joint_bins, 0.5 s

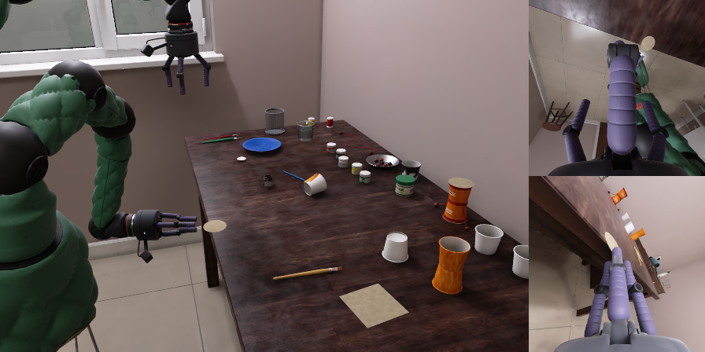R joints -17 73 47 65 -103 108 85, 468 -159 7, 50 -87 0, 1 0 100, 20. L joints -31 50 -3 65 -18 78 37, 582 -92 348, 0 0 -100, 0 -100 0, 102. Torso joints 209. Camera -306 -861 624, 78 47 -42, 51 -86 -3

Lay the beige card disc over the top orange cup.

132 127 127 129 124 128 127 50 128 128 128 128 128 128 128 255 128
